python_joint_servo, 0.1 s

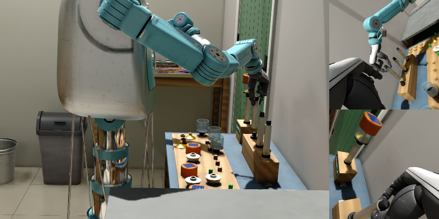R joints 61 0 -68 71 39 -64 23, 517 96 976, -2 -2 -100, 76 65 -3, 8, tips 16 30 124, 16 61 125, 7 45 62. L joints -12 44 25 130 85 -75 -33, 344 293 1063, 17 -20 -97, -60 75 -26, 72, tips 15 12 123, 15 -105 124, 6 -44 74. Torso joints 412. Base. Camera 133 -1652 1404, 3 97 -26, 100 -2 3
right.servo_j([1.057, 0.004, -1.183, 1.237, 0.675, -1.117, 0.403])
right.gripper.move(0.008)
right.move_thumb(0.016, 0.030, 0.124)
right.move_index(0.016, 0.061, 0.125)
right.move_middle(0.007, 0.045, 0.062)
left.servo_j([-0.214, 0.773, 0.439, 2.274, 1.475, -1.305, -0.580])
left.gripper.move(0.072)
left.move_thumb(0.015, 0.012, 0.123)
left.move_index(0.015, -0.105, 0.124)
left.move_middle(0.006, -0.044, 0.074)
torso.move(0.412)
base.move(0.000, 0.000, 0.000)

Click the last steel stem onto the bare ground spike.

right.servo_j([1.049, -0.017, -1.188, 1.189, 0.663, -1.082, 0.392])
right.gripper.move(0.000)
right.move_thumb(0.017, 0.042, 0.121)
right.move_index(0.018, 0.049, 0.121)
left.move_index(0.016, -0.106, 0.124)
left.move_middle(0.006, -0.043, 0.074)
